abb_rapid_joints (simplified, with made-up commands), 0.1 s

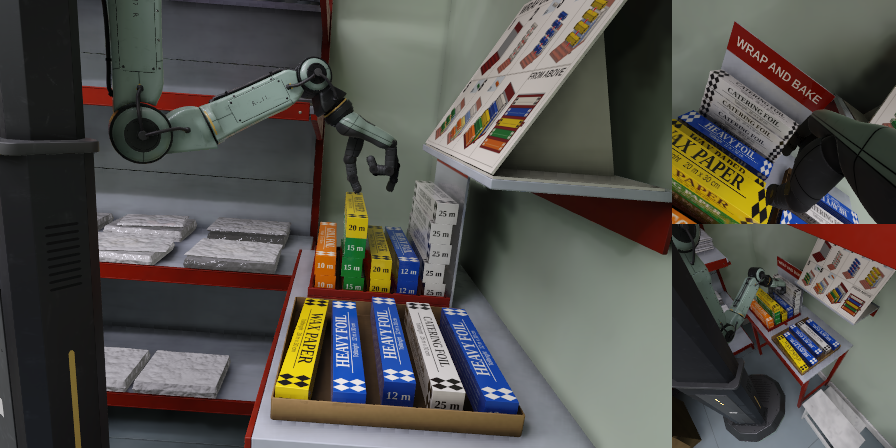R joints 26 -7 124 -15 -75 23, 482 -229 1042, 12 -6 -99, 64 -76 12, 33, tips 20 20 148, 20 92 150, 8 52 90, -13 48 79. Torso joints 827. Base. Camera -382 -790 1210, 77 59 -25, 62 -78 7
MoveAbsJ [25.7,-6.6,123.5,-14.6,-75.3,23.5], v10, fine, tool0;
g_MoveTo 33.2;
Set_thumb [19.5,19.8,148.3];
Set_index [19.5,92.0,149.9];
Set_middle [8.0,52.3,89.7];
Set_ring [-13.5,48.2,79.4];
Set_torso [827.0];
Set_base [0.0,0.0,0.0];

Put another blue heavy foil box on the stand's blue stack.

MoveAbsJ [31.0,-10.1,125.0,-13.3,-71.9,21.8], v300, fine, tool0;
g_MoveTo 33.0;
Set_thumb [19.5,19.6,148.2];
Set_index [19.3,92.2,150.1];
Set_middle [8.0,52.3,89.8];
Set_ring [-13.5,48.2,79.5];
Set_base [0.1,0.1,0.0];
